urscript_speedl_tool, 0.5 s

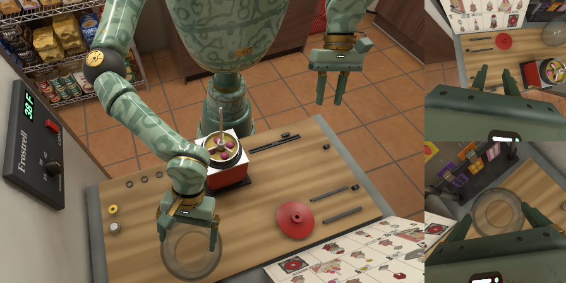R -82 629 139, -9 87 -49, -98 0 19, 108. L 274 501 446, -3 83 -56, -100 -1 5, 34. Base. Camera 792, -3 84 55, 100 4 0

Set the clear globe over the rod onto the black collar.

speedl(in_tool([-0.001, 0.000, 0.001, 0.00, 0.00, 0.00]), a=5) # right
rq_move(41) # right
speedl(in_tool([0.000, 0.000, 0.000, 0.00, 0.00, 0.00]), a=5) # left
rq_move(177) # left
set_base([0.000, 0.000, 0.000])
